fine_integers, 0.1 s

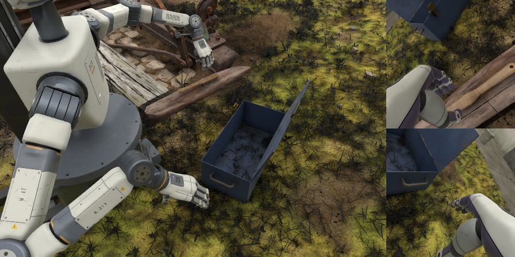R 357 -339 237, 0 0 -100, 100 0 0, 96, tips 15 -12 123, 21 106 124, 4 106 125, -13 107 122, -28 104 102. L 526 509 144, -3 9 -100, -42 90 9, 41, tips 15 -19 124, 21 -75 126, 4 -75 125, -13 -75 122, -28 -77 109. Base. Camera 362 -783 972, 5 71 -71, 99 -12 -4
35739,-33910,23712,-22203,-22223,0,9600,1493,-1203,12307,2112,10564,12424,394,10632,12533,-1255,10667,12163,-2814,10435,10223,52614,50904,14378,6723,-30537,-1472,4089,1508,-1873,12412,2100,-7471,12553,435,-7452,12511,-1256,-7541,12187,-2762,-7703,10881,0,0,0

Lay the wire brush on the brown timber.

35731,-33893,23745,-22204,-22222,4,9600,1492,-1200,12307,2112,10562,12425,393,10631,12533,-1256,10666,12164,-2815,10434,10224,52484,51258,16728,6709,-30506,-1441,4086,1513,-1855,12412,2096,-7520,12552,439,-7513,12513,-1252,-7588,12180,-2766,-7719,10881,-5,-4,2
